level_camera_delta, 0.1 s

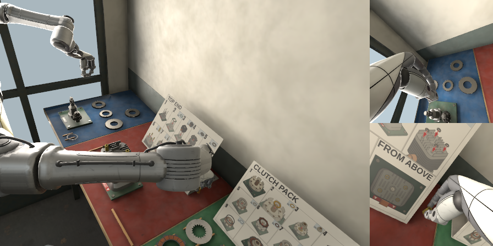R 159 848 729, 0 100 0, 84 0 54, 1, tips 17 39 135, 17 63 135, 7 48 68, -11 47 60. L -417 588 1164, 0 100 0, -40 0 -91, 0, tips 19 -44 122, 20 -58 124, 7 -47 74, -11 -45 65. Base. Camera 1757, 6 58 82, 99 -11 0

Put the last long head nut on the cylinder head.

R478474507500495500499t501513496i502487496m500500500r500500500 L500500500t500499499i500503499m500500500r500500501 B500500500
